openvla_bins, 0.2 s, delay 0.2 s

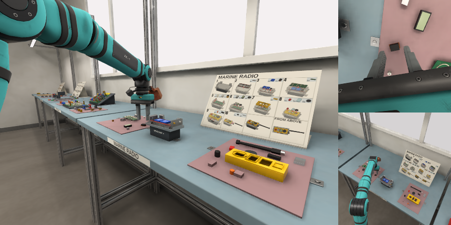R -133 27 801, 1 98 18, -94 -6 34, 40. Camera 216, -1 -98 -18

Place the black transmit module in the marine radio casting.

128 143 130 128 128 128 76
